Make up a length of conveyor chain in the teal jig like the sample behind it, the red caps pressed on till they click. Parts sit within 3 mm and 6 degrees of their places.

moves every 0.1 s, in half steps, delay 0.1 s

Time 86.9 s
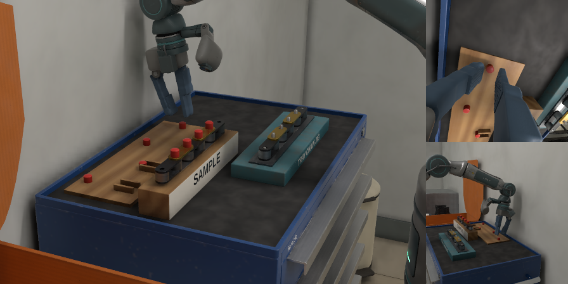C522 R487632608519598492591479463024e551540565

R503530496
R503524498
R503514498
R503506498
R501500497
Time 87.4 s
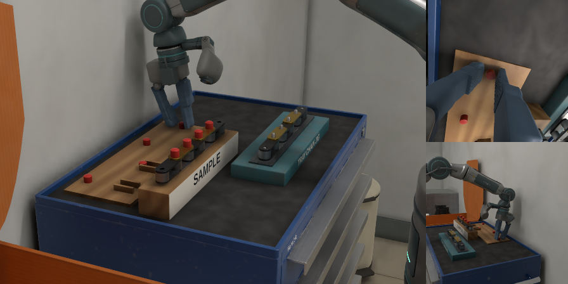C522 R487638608519598492591479463024e551542566

hold
hold
hold
R503496496500500500476
hold
hold
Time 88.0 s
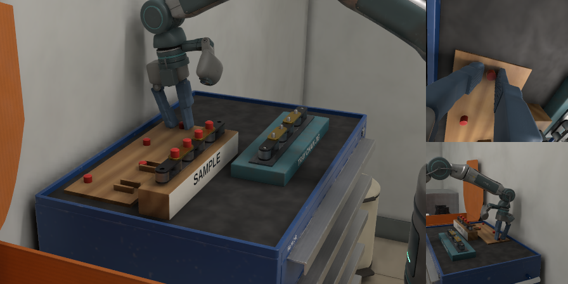C522 R487638608519598492591479463015e550542566

hold
hold
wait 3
R503486498
R509472495
R529446486
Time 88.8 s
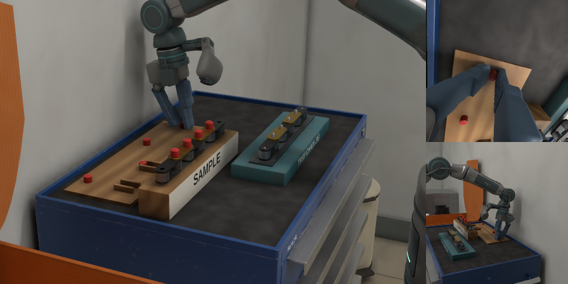C522 R487637608519598492591479463014e551541565

R557428475501500497500
R595424461500500496500
R625438448496500493500
R640462442496500493500
R641480441495502491500
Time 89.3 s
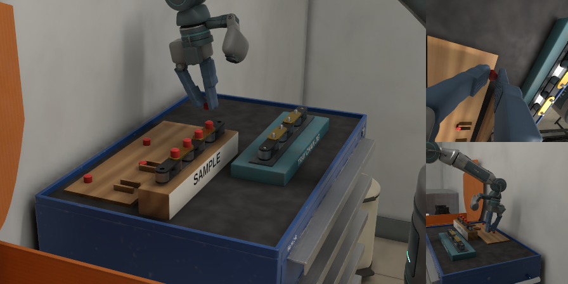C522 R511622598521597491590477463014e568515557

R638494443497500490500
R631496447497500490500
R612496454
R585496464497500495500
R552498478
